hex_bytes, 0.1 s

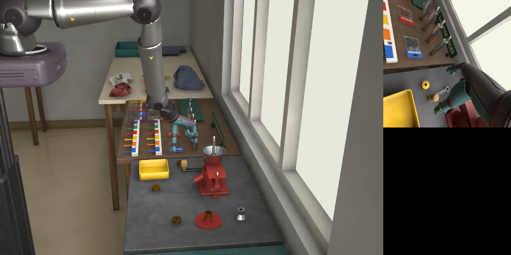R -28 648 1404, 12 99 -9, 67 -2 74, 96, tips 15 -10 123, 24 104 125, 6 104 126, -10 40 66, -22 40 59. Base. Camera 751, 0 38 92, 100 0 0

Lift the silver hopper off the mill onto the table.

75D7F176F80B8278C9000800800800800800800800800800800800800800800800800800800
